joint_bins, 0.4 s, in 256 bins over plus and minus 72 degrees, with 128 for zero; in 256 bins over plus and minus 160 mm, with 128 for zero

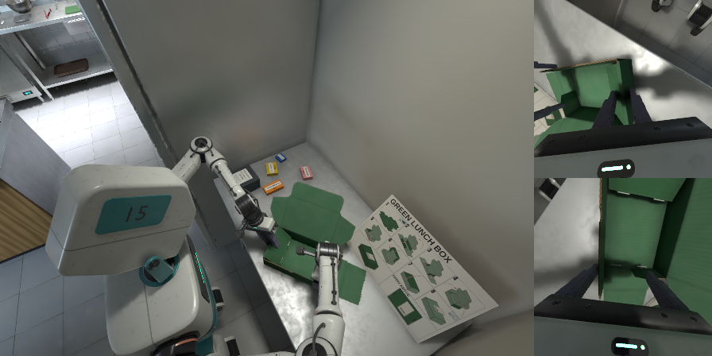R joints 109 23 -120 86 107 -62 -72, 538 -102 74, 12 8 -99, 78 61 14, 111. L joints 92 45 -101 125 73 -62 125, 416 82 65, 25 -29 -92, -60 70 -39, 31. Torso joints 400. Base. Camera 252 -331 1066, 22 58 -78, 91 -41 -4

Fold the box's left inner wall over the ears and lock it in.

128 128 128 128 128 128 128 222 128 125 128 125 131 125 127 74 128 128 128 128
